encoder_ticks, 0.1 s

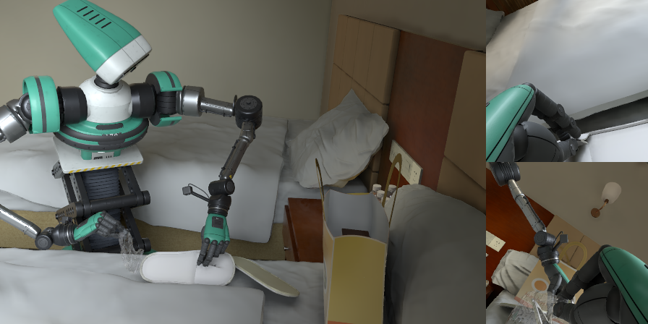R joints 39 61 -71 110 -150 -44 -171, 419 -42 108, 39 82 -41, 21 35 91, 0, tips 15 37 126, 17 50 125, 7 45 63, -10 43 56, -22 42 51. L joints 111 51 -120 101 56 -20 58, 606 130 70, -4 -26 -96, -94 34 -6, 0, tips 13 -40 124, 23 -52 126, 6 -54 125, -10 -43 56, -22 -42 51. Torso joints 69. Camera 1709 -420 819, -81 49 -34, 50 86 5
2488,2747,1241,3300,341,1551,108,0,15,37,126,17,50,125,7,45,63,-10,43,56,-22,42,51,3315,2632,688,3192,2683,1816,2707,0,13,-40,124,23,-52,126,6,-54,125,-10,-43,56,-22,-42,51,69

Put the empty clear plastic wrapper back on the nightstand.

2488,2747,1241,3300,341,1552,108,0,17,58,118,20,33,118,7,44,63,-11,42,56,-21,41,51,3229,2670,767,3211,2515,1831,2795,0,17,-59,116,21,-41,122,6,-44,121,-10,-43,55,-21,-42,51,69
